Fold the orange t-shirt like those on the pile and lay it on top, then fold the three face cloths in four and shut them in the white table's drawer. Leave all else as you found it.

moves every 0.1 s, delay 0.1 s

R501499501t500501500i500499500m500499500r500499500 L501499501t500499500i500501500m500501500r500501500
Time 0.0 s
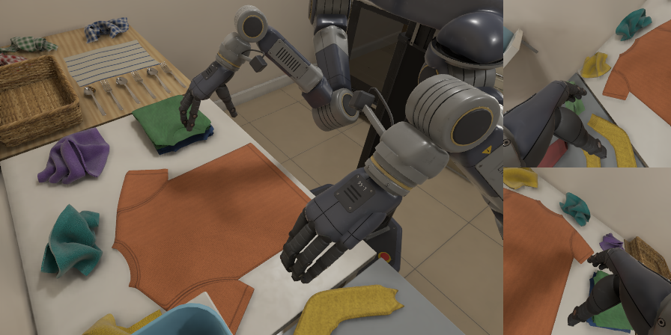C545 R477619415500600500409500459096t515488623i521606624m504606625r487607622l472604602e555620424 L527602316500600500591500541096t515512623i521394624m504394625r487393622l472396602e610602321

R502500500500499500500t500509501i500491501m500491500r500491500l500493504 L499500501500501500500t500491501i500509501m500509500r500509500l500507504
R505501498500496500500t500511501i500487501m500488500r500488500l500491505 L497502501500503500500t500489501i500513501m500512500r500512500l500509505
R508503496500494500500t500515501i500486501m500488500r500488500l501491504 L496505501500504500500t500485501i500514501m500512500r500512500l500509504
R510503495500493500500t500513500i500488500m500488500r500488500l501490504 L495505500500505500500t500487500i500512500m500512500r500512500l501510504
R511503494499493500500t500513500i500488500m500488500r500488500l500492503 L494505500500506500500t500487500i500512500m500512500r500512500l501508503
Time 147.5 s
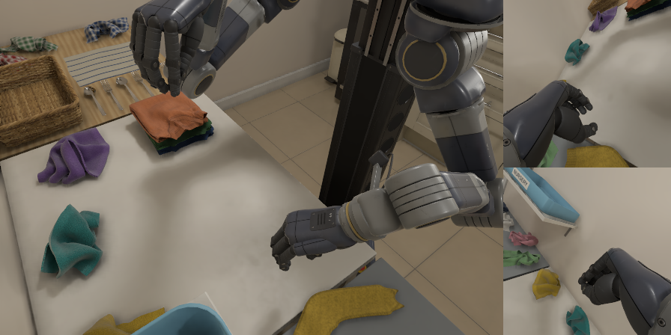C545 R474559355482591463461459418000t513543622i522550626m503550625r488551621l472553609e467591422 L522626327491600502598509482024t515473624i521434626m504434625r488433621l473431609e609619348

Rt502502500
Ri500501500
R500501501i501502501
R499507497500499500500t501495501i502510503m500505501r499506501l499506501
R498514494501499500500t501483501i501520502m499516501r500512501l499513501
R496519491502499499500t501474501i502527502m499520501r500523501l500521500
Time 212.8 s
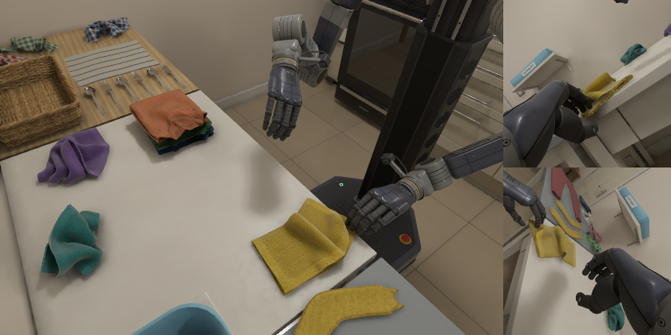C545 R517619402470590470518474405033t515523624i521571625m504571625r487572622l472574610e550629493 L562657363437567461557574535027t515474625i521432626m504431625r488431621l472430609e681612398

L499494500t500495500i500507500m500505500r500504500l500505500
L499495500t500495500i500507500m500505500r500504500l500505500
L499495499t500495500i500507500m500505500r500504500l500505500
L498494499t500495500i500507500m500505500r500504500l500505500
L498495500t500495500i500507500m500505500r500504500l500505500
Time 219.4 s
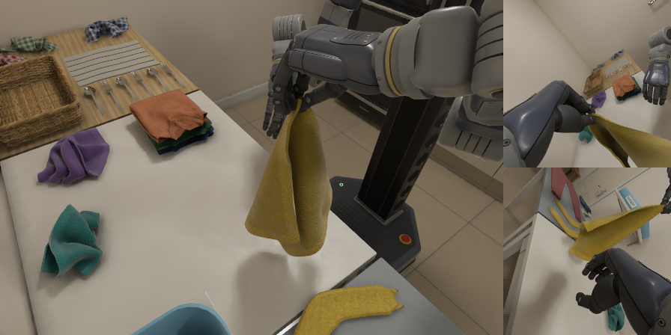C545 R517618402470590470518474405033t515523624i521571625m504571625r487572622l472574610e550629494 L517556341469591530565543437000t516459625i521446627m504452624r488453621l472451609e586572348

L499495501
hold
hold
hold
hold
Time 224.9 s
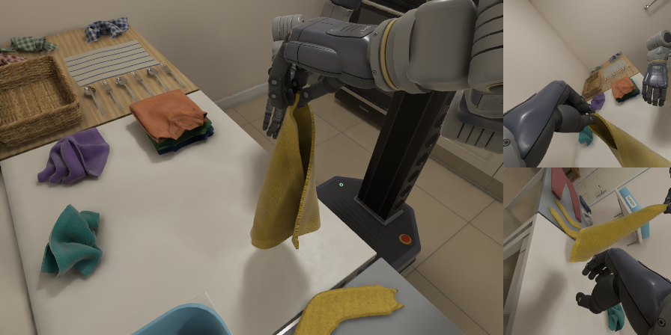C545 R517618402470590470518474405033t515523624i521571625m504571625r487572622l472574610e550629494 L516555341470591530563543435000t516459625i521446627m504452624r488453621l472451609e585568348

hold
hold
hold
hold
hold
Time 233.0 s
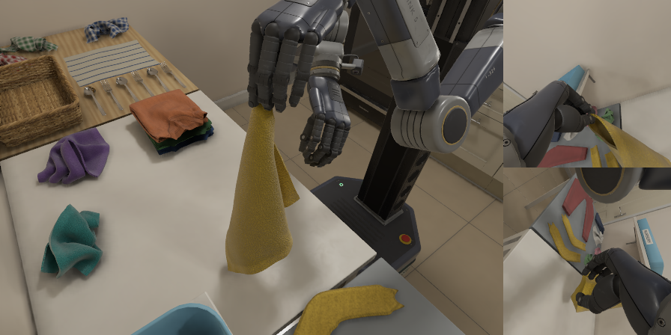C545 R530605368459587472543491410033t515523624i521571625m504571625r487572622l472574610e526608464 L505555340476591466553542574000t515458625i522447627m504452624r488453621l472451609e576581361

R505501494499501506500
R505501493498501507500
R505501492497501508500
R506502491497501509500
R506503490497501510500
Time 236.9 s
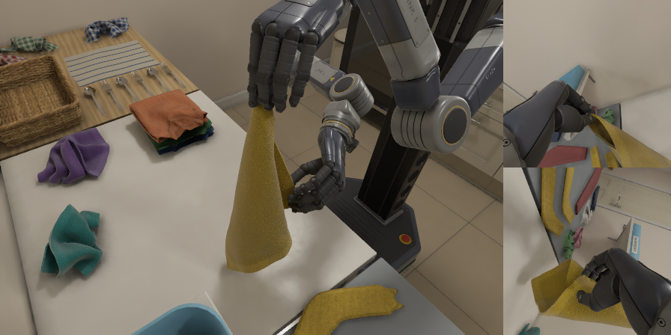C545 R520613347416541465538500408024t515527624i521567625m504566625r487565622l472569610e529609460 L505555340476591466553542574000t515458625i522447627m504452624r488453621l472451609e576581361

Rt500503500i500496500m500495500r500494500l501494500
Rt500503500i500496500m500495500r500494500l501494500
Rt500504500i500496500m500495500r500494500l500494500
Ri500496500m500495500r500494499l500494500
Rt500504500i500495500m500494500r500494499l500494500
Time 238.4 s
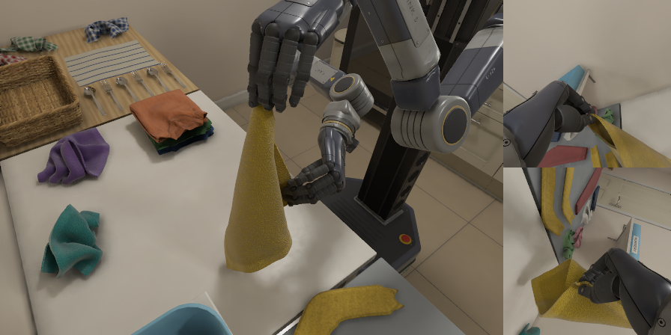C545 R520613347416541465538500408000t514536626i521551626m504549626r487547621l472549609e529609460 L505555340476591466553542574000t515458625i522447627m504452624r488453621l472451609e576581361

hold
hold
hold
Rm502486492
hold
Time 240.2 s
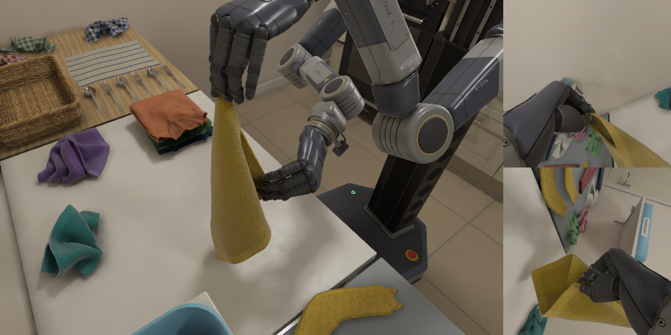C545 R507612350411541480522500402000t514540624i522550626m504548626r487547621l472549609e535609460 L491555346470591470565542563000t515458625i522446627m504452624r488453621l472451609e565581355

B511542434
R500499502 B509537441
B507531452
B505522465
B503512480
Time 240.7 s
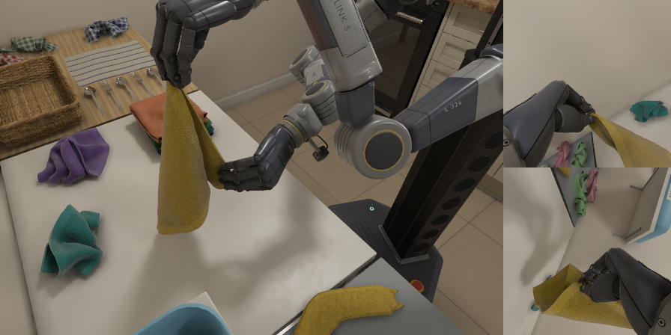C545 R490613357409541502498500400000t514541624i522550626m504549626r487547621l472549609e543609458 L474555356464591478578542547000t515458625i522446627m503451624r488453621l472451609e547581348

hold
hold
hold
hold
hold
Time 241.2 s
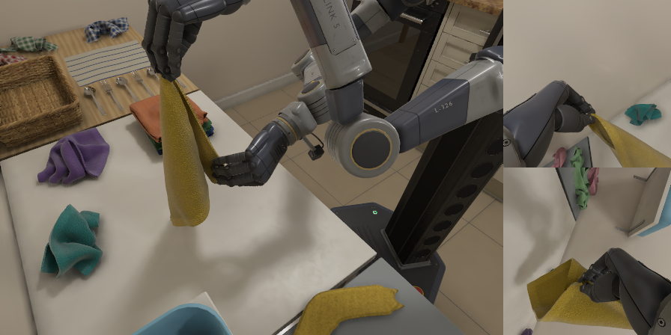C545 R487612360409541505495500400000t514541624i522550626m504549626r487547621l472549609e544609457 L471555360463591479579542544000t515458625i522446627m503451624r488453621l472451609e544581348

hold
hold
hold
hold
hold
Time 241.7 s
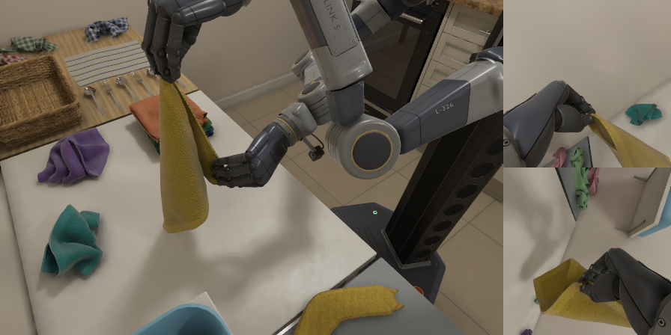C545 R487613359409541505495500400000t514541624i522550626m504549626r487547621l472549609e544609457 L471555359463591479579542544000t515458625i522446627m503451624r488453621l472451609e545581348

hold
R505499501500499499500 L502499498500502500500
R509498501500498498500 L504499496500504500500
R512497501500498497500 L505500495500505500500
R513497501501498497500 L506500494499506500500
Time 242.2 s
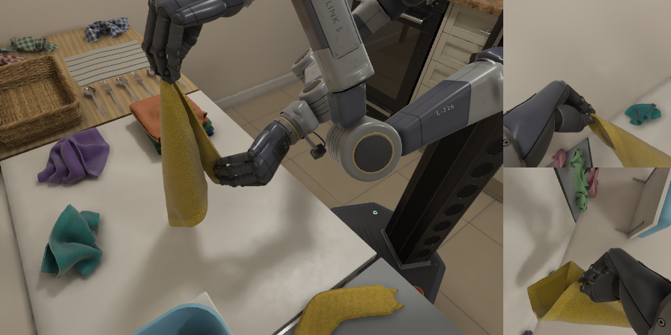C545 R489612359409542503496500400000t514541624i522550626m504549626r487547621l472549609e545609458 L472555358463591480581542542000t515458625i522446627m503451624r488453621l472451609e545582347

R514497501501497497500 L506500494499507499500
R514497501500497496500 L506501493500507499500
R516496502500497495500 L506501493500508499500
R517495502501497496500 L507501492499509499500
R518495502501496495500 L508501491499510500500
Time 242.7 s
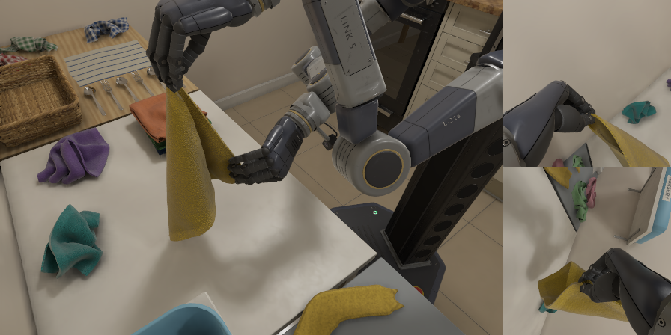C545 R497611360413549499502501400000t514541624i522550626m504549626r487547621l472549609e545609459 L474556354462591485586541530000t515458625i522446627m503451625r488453621l472451609e548585343

R519495501500496495500 L508501490500510500500
R520494502500496495500 L509502490500510499500
R521494502501496494500 L509502490499510499500
R521493502501496494500 L510503489499511499500
R522492501501495493500 L510504489500512499500
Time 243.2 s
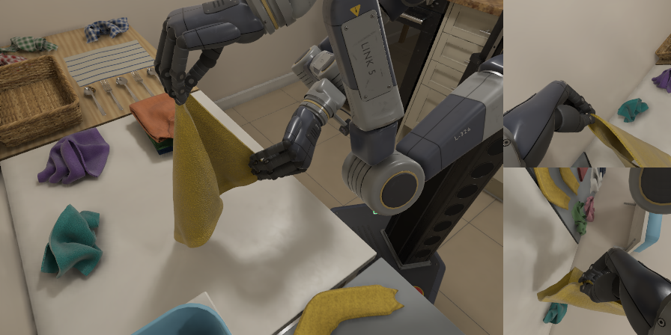C545 R507609360418557493510502400000t513541624i522550626m504549626r487547621l472549609e545609459 L478557349460591491591540513000t515458625i522446627m503451625r488453621l472451609e552589337

R523492501501495493500 L510504488500512499500
R524491502501495493500 L511504488499512499500
R524490502501495493500 L511505489499513500500
R524490501501494493500 L512506489499513500500
R524490501501494493500e494493497 L512506488499513499500
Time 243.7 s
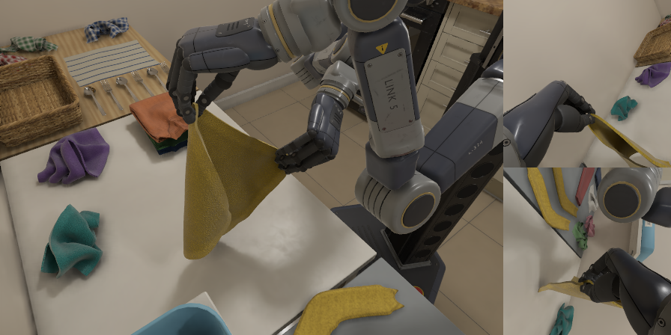C545 R520605360427567487519502402000t513541624i522550626m504549626r487547621l472549609e543608457 L483560342461592499592539491000t515458625i522446627m503451625r488453621l472451609e557593332

R523489502500495493500 L512507488500513498500
R523489501501495492500 L513507488500513499500
R523489501501494492500 L513508489499513499500
R523488501501494493500 L513508489499513499500
R523487501501494493500 L514508490499513499500
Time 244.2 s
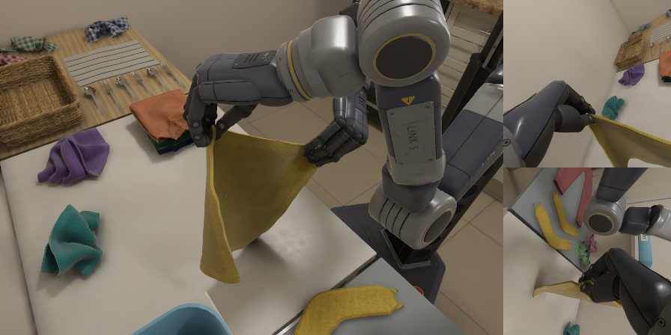C545 R533600359439577480530499405000t513541624i522550626m504549626r487547621l472549609e541604454 L490564335463593507587537468000t515458625i522446627m503451625r488453621l472451609e562595327

R522487500501494493500 L514508490499513499500
R521487500501495493500 L514508490499512499500
R520488500501495492500 L514508491500512499500e508500491
R520488500501494492500 L514508491499512499500e511499487
R519488499500495493500 L514508492499512499500e513498485
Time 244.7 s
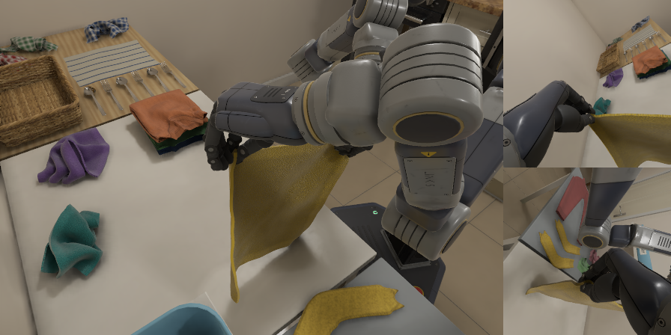C545 R545593359453585476540496408000t513541624i522550626m504549626r487547621l472549609e540600448 L497569329467593515578535448000t515458625i522446627m503451625r488453621l472451609e566596323

R518487499500495494500 L513508493499511499500e514497485
R517488499501495494500 L513508493499510499500e514497486
R516488499501495494500 L513507493500510499500e513497487
R515489499501496494500 L512507494500509499500e513496487
R514490499500496494500 L512506495499509499500e513496488
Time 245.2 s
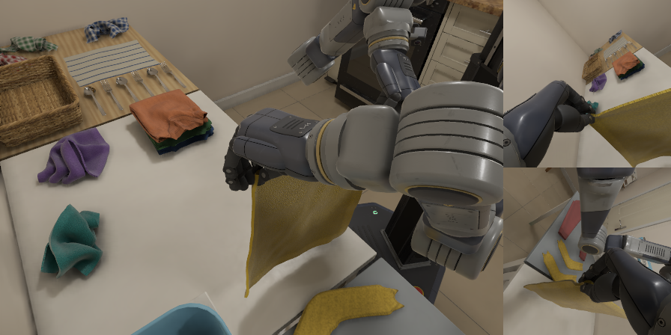C545 R555587357466590473548492413000t513541624i522550626m504549626r487547621l472549609e539596443 L504574324473594520566533432000t515458625i522446627m503451625r488453621l472451609e574595315

R513490499500496495500 L512505496499508499500e510496491
R512490500501496495500 L511505496500508500500e508497493
R511491500501496496500 L509505496500507500500e507497494
R510492499500497496500 L508505497499506499500e506497494
R509493499500498496500 L508504498499505499500e506497494
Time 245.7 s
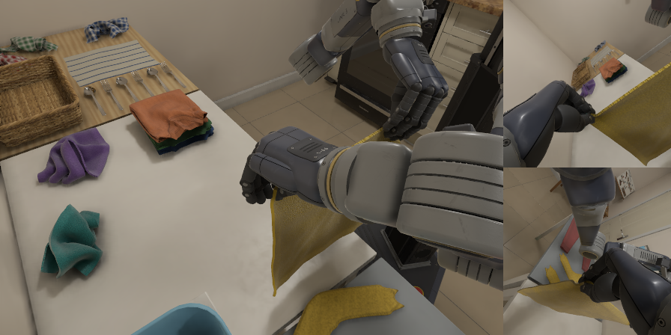C545 R562582356477593472553488416000t513541624i522550626m504549626r487547622l472549609e540593439 L510578321477595523555532423000t515458625i522446627m503451625r488453621l472451609e579594310

R508494500500498497500 L507503498500505500500e506497495
R506496501 L505501499
hold
hold
hold
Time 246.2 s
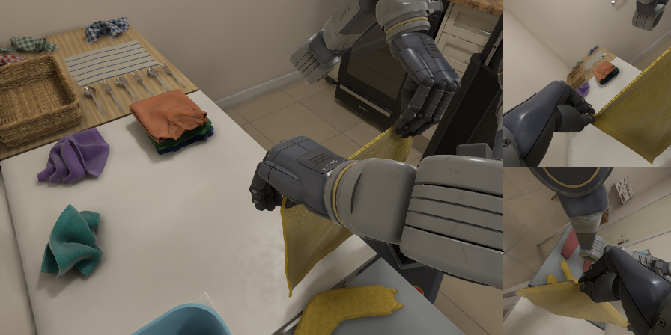C545 R565580355482594472555486418000t513541624i522550626m504549626r487548622l472549609e540592437 L513580320479595524550532419000t515458625i522446627m503451625r488453621l472451609e582593308

hold
hold
hold
hold
hold
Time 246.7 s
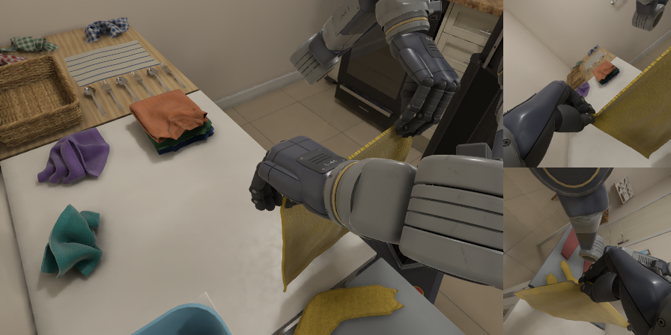C545 R565580355482594472555486418000t513541624i522550626m504549626r487548622l472549609e540592437 L513580320479595524550532419000t515458625i522446627m503451625r488453621l472451609e582593308

hold
hold
hold
hold
hold
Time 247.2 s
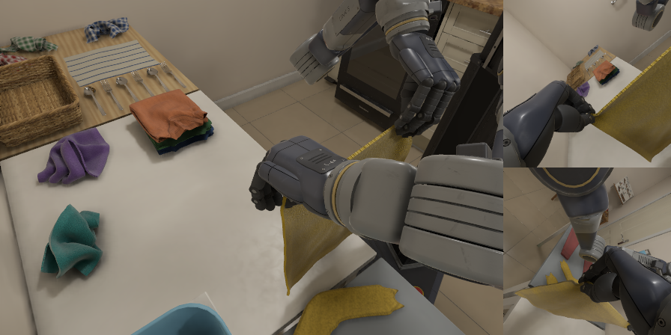C545 R565580355482594472555486418000t513541624i522550626m504549626r487548622l472549609e540592437 L513580320479595524550531419000t515458625i522446627m503451625r488453621l472451609e582593308

hold
hold
hold
hold
hold
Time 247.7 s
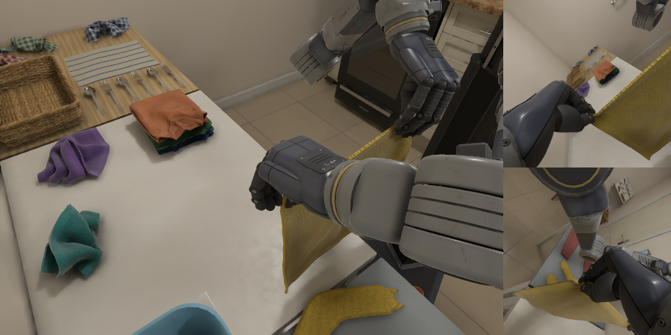C545 R565580355482594472555486418000t513541624i522550626m504549626r487548622l472549609e540592437 L513580320479595524550531419000t515458625i522446627m503451625r488453621l472451609e582593308

hold
R502503500 L501502500498500499500
R502507499 L503505499497500498500e505498496
R502510499 L502507499497500499500e508498495
R503512500 L500507501e507500497
R502513501 L499509505499500499500e505502499
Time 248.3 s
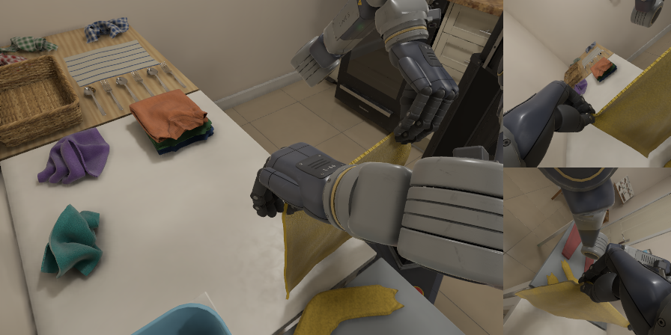C545 R565583354482594472555486418000t513541624i522550626m504549626r487548622l472549609e541594437 L514583319481596521550528418000t515458625i522446627m503451625r488453621l472451609e584592307

R501514502 L497510507499500499500e505503499
R499514504 L495511510499500500500e505502499
R498514507499499499500 L494512512499500500500e502504501
R495514510498500499500 L493512512498500499500
R493515513498500499500 L492513513
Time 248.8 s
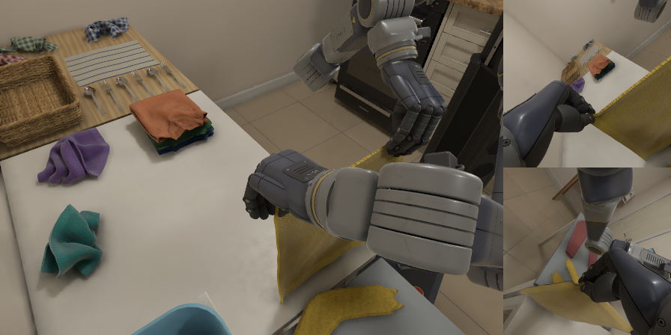C545 R565591356483594471555485418000t513541624i522550626m504549626r487548622l472549609e543600442 L511589323483597519551526418000t515458625i522446627m503451625r488453621l472451609e587594306

R492515515 L492513514498500500500
R492515516499500499500 L493514513498500499500
R492516515499500499500 L493513513498500499500
R492516515499500499500 L492514514
R492516515498500499500 L492514515498500499500
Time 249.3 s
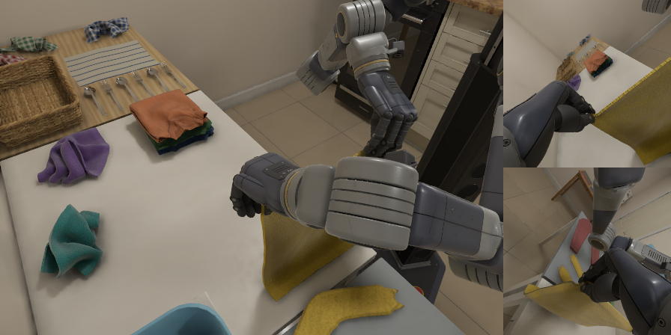C545 R560600363484594469555482418000t513541624i522550626m504549626r487548622l472549609e547610452 L506597330484597516551522417000t515457625i522446627m503451625r488453621l472451609e585598309

R491516516 L491514515498500499500
R491516517499500499500 L491514515498500499500
R491516516499500499500 L491514514498500499500
R491516516499500499500 L492513514498500500500
R491515516499500500500 L492514514498500500500
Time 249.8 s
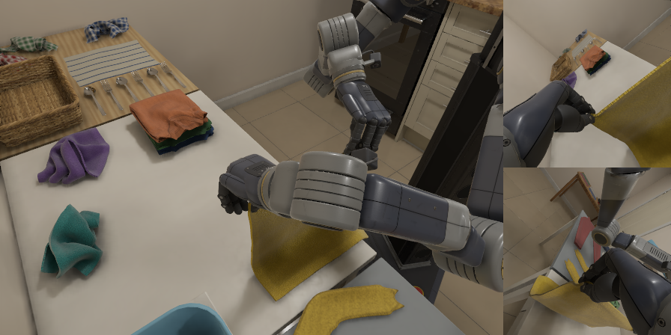C545 R554610372486593466554478419000t513541624i522550626m504549626r487548622l472549609e554618463 L501605338487598513552518416000t515457625i522446627m503451625r488453621l472451609e582601313

R491515515499500500500 L492514514498500499500
R492515515499500499500 L492513514498500499500
R492514514 L493512513
R493513514 L493512513499500499500
R493512513499500500500 L493511511498500499500
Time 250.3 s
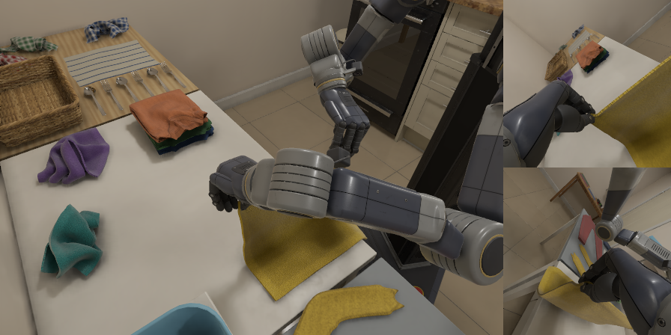C545 R549618379487592464554476419000t513541624i522550626m504549626r487547622l472549609e563624470 L497613345488599510552515416000t515457625i522446627m503451625r488453621l472451609e580603317

R493512512 L493510511
R494511511 L494509511499500500500
R495510511500500499500 L495509510499500500500
R495509510 L496508509498500499500
R496508509499500500500 L496507507
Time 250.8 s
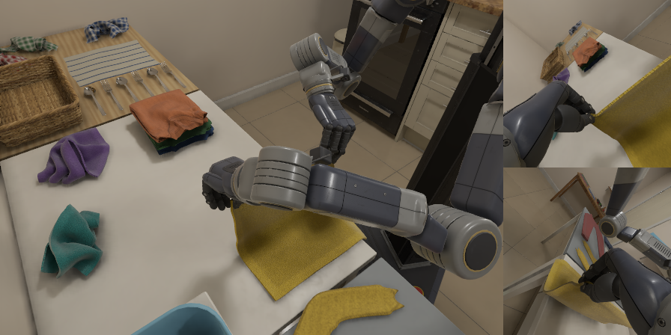C545 R545624385488592463553475419000t513541624i522550626m504549626r487547622l472549609e570627473 L493619350490599508552512416000t515457625i522446627m503451625r488453621l472451609e578605320

R497506507 L496505506
R497505506 L498504506
R499503504 L499502504
hold
hold
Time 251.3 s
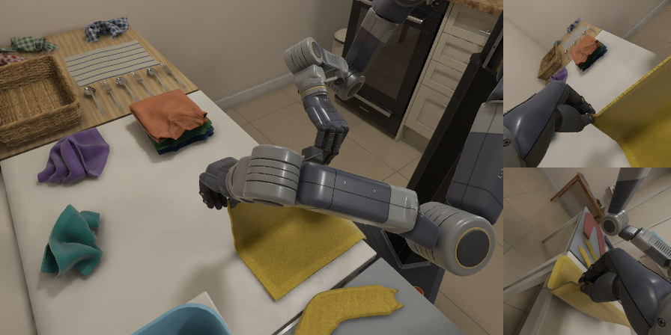C545 R543627388488592462554474420000t513541624i522550626m504549626r487547622l472549609e573628475 L491622353490599507553511416000t515457625i522446627m503451625r488453621l472451609e577605321

hold
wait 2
R503499499501500501500 L503499497
R506499496502500501500 L506499494501500501500
R508499493503500502500 L508500492502500502500
R509500491504500503500 L509501490503500502500
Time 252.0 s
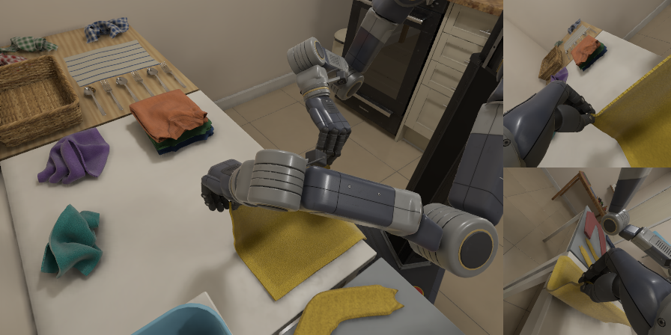C545 R544627387487592464554476419000t513541624i522550626m504549626r487548622l472549609e572628474 L492622351490599507553512416000t515457625i522446627m503451625r488453621l472451609e578606321

R510500490505499503500 L510502488504500502500
R510500490505500504500 L511502488504500502500
R510500489505500504500 L511503487504500503500
R511501487506500504500 L511503486504501503500
R512503486506500505500 L512506485504501503500
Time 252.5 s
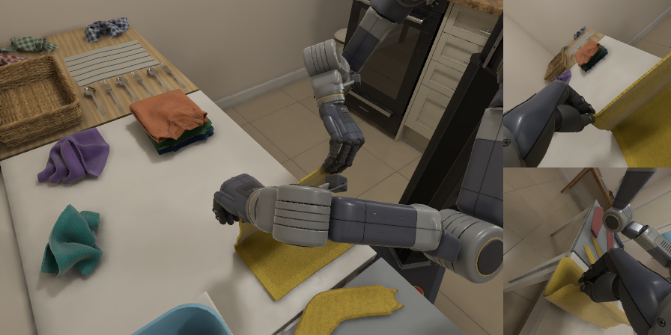C545 R549628380481595474555488417000t513541624i522550626m504549627r487548622l472549609e567626471 L498623344484598515552521417000t515457625i522446627m503451625r488453621l472451609e585610321

R512505486506500505500 L512508484504500503500
R512507486507500505500 L512510484504500503500
R512509486507500505500e486490487 L512511484505500503500
R512510486507500505500 L512513485505500503500
R511511486507500505500 L511514485505500503500
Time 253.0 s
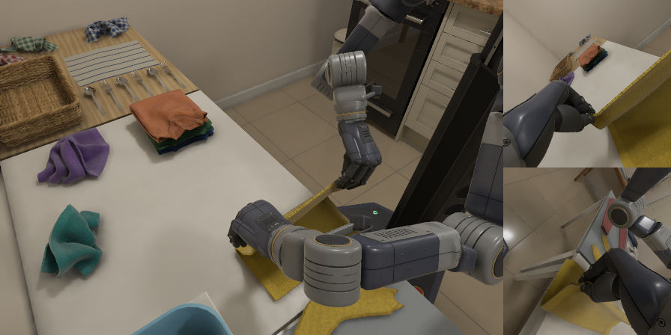C545 R555632372472595487556505417000t513541624i522550626m504549627r487548622l472549609e560622464 L504629335479595524550532419000t515457625i522446627m503451625r488453621l472451609e592614322

R511512487507500505500 L510515486504500503500
R510513488507500505500 L510515487504500503500
R510514489507500505500 L510515488504500503500
R510514490506500505500 L509515489504500503500
R508514491506500504500 L508516490504500503500
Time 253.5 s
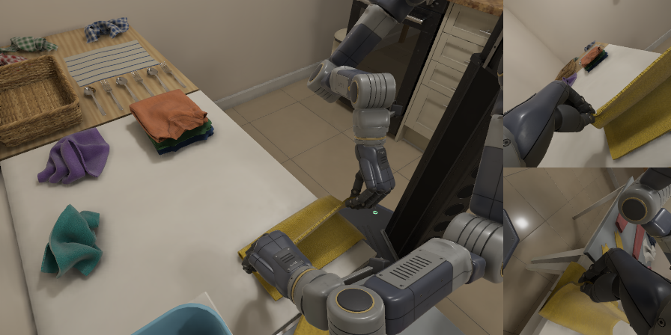C545 R559639365463593500554521419000t513541624i522550626m504549627r487548622l472549609e556618455 L509637328474591532548541423000t515457625i522446627m503451625r488453621l472451609e597617324

R507513492506500504500 L507515491503500502500
R507513493505500504500 L506514493503500502500
R506512495504500503500 L505513494503500502500
R505511496503500503500 L504512495
R504510497503500503500 L504511496501500501500
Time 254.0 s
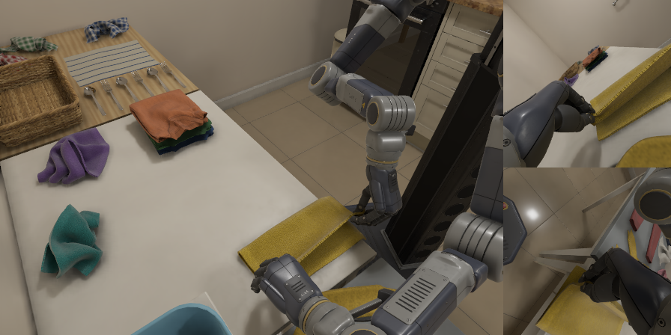C545 R562646361457590509552533421000t513541624i522550626m504549627r487548622l472549609e555615447 L512646323470588538547548426000t515457625i522446627m503451625r488453621l472451609e598618325

R504509498503500502500 L503509497501500501500
R503507498502500501500 L502507498501500501500
R502504499501500501500 L501504499
hold
hold
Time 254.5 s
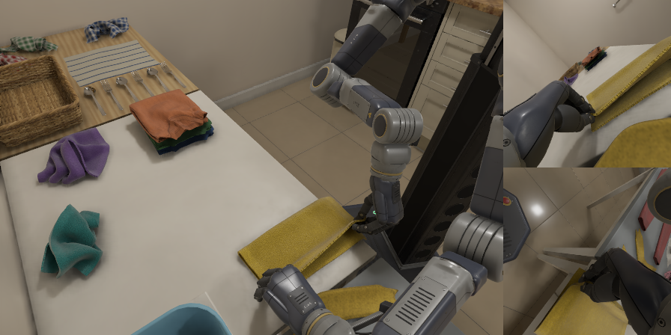C545 R563650360454588513551538423000t513541624i522550626m504549627r487548622l472549609e556614444 L513650321470587540546550426000t515457625i522446627m503451625r488453621l472451609e598618325

hold
R502499501 L500499502
R502500500
R503500499 L499500502
R503500499 L499500502
hold
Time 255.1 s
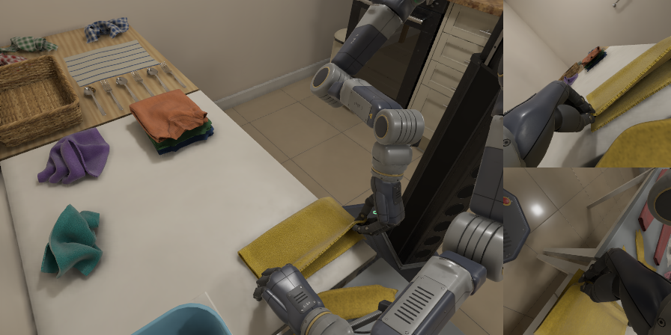C545 R563650359454588512551537423000t513541624i522550626m504549627r487548622l472549609e556614444 L513650322470587540546550426000t515457625i522446627m503451625r488453621l472451609e598618325

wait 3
Rt508540476i497477488m501487492r500501500l500501501 Lt506459475i497527487m501509495r499499500l500499500
R501499501t505522489i498492496m500498496r500508501l499508501 Lt503478488i498511495m501499498r499492501l499494501
Rt503496498i499509499m500511498r499518502l499515501 Lt500504498i499495498m500487500r499483501l499485501
Rt502485501i500516500m500515500r500517500l500519500 Lt500516500i499492498m501483502r500483500l499482501
Rt503482501i500518499m501515498r501512499l501513499 Lt500519500i500486498m502484501l500488499
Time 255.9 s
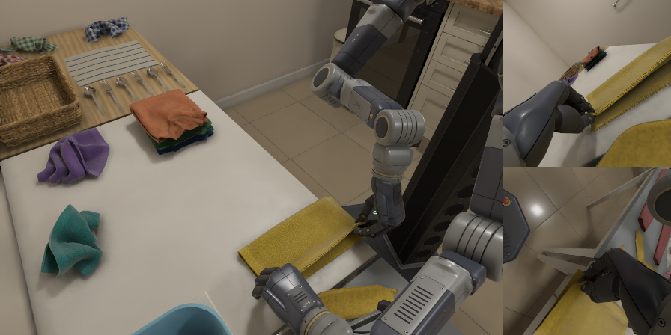C545 R564650359454588512551537423000t512542623i521553626m504554626r487555623l471556610e556614443 L513650322470587539546550426000t515457624i521444627m503446624r487446622l472445610e598618326

Rt502484502m500510500l501507499 L501499502t500517500i500487499m501491500r501493500l501494499
Rt500494500i500504500m500504499 Lt500506500i500493500m501497499l501496499
Rt500499500r500501500 Li500500501r500498500
R501499501t500502500i500498500m500499500 L501499501m500501500
Ri500498500
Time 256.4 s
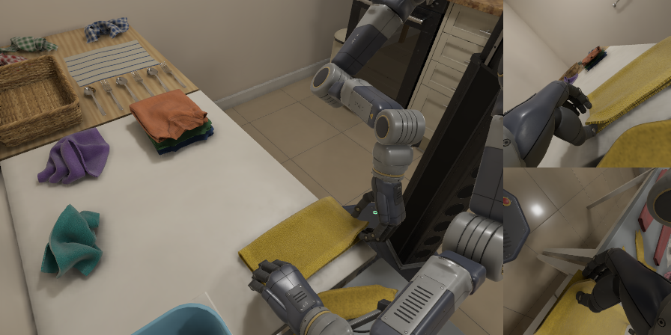C545 R564650359454588512551537423028t515525624i521569625m504568625r488567622l472569609e556614443 L513650322469587539546550426028t515474624i521431625m504432625r488432622l472431609e598619326

R500498501t500501500i500499500 L501498501
R500498501 Lt501500501
hold
hold
hold
hold
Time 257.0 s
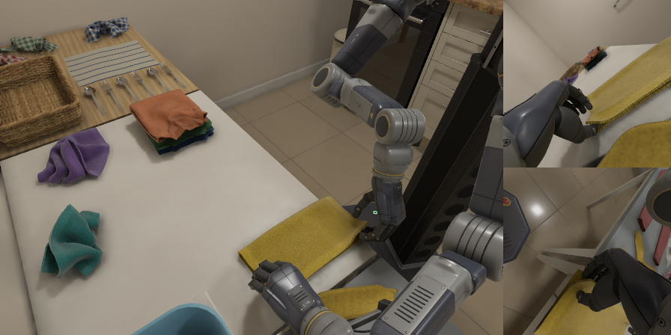C545 R564650359454588512551537423026t515526624i521567625m504567625r487568622l472569609e556614443 L513650322469587539546550426026t515474625i521433625m504433625r487432622l473430609e598619326

hold
hold
L501499502
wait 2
Le502498496
Lt500500499
Le504496493
Le505495491
R502498501t500492500i500508500m500508500r500508500l501509500 L501498500t499508500i500493500m500493500r500493500l500493500
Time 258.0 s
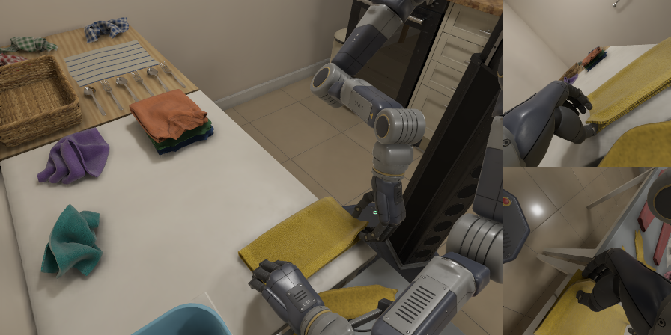C545 R564650359454588512551537423026t515526624i521567625m504567625r487568622l472569609e556614443 L513650322470587540546550426026t515473624i521433625m504433625r487432622l473430609e599618324

R504496500t500488500i500512500m500512500r500512500l501513500 L502496499t500512500i500488500m500488500r500488500l500488500
R505495499 L503495497l500490500
R505495499l500505500 L503494496l500494500
R505495499 L503494497
R505494499 L503494497e502496495
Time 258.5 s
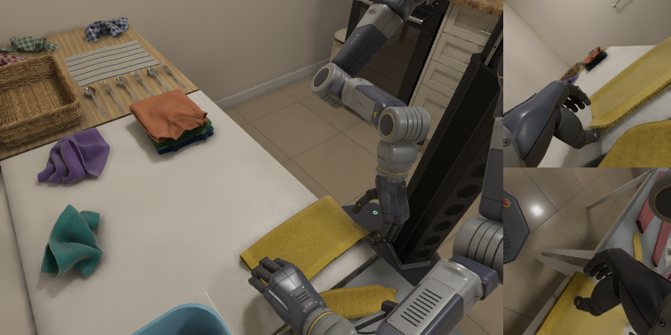C545 R565648358454588512551537423049t515515624i521579625m504579625r487579622l473582609e556613442 L513648321469587539546550426048t515484624i521421626m504421625r487421622l473419609e600617322

R505493499 L503493497
R504493500 L503493497
R504493501 L503493498
R504493501 L503493498
R504493501 L503492499
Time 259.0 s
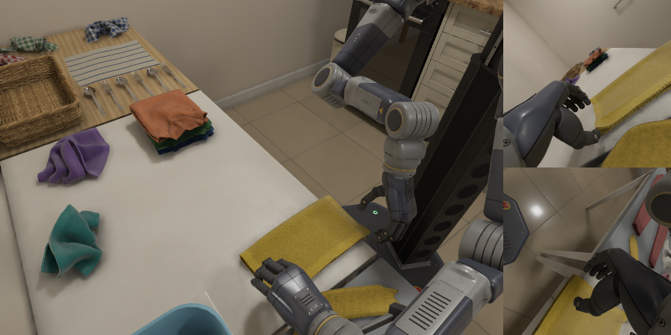C545 R567645358454588512551537423050t515514624i521579625m504579625r487580622l473582609e556612440 L515645319469587539546550426050t515485624i521421626m504421625r487420622l473418609e601616320

R504493501 L503492499
R503493501 L503492500
R502492501 L503492501
R501492502499501499500 L503492502
R499492502497505495500 L503492503501498501500
